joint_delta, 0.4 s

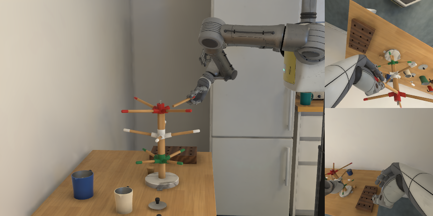R joints -28 86 30 111 -64 48 -159, 465 -401 489, 5 64 -77, 100 -9 0, 30, tips 15 28 134, 25 73 136, 7 74 135, -11 43 72. L joints 101 9 -105 105 68 -102 9, 557 -26 352, 54 83 -11, -27 30 91, 1, tips 17 -40 134, 25 -56 134, 6 -59 135, -11 -47 60. Torso joints 905. Base. Camera 509 1682 647, 10 -98 -19, -99 -10 -2

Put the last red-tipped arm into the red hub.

R500500500500500500500500 L499492485495491493504499t497493498i500499500m500508496r500500500 B500500500
